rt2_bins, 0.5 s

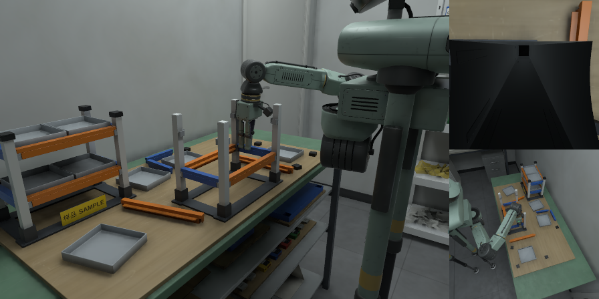R 584 -91 132, 8 0 -100, 0 -100 0, 15. Base. Camera 1 809 461, 57 -76 -31, -80 -60 -1

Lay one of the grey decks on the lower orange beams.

0 128 128 128 128 128 128 190 128 128 128
